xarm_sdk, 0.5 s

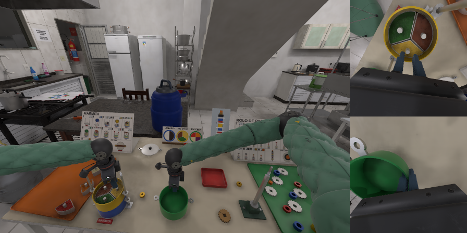R 579 -115 66, 0 0 -100, 95 -30 0, 5. L 617 166 142, 1 -6 -100, 98 20 0, 22. Base. Camera 154 -20 705, 87 -20 -46, -22 -98 0
right.set_servo_cartesian([578.6, -115.0, 66.5, 180.0, 0.1, 72.7])
right.set_gripper_position(35)
left.set_servo_cartesian([616.8, 165.8, 142.3, -179.9, 3.5, 101.5])
left.set_gripper_position(170)
base.move(0.0, 0.0, 0.0)

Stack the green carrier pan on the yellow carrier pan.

right.set_servo_cartesian([583.3, -98.0, 202.3, 180.2, 0.2, 72.7])
right.set_gripper_position(0)
left.set_servo_cartesian([679.8, 242.8, 190.4, -179.8, 2.4, 101.5])
left.set_gripper_position(247)
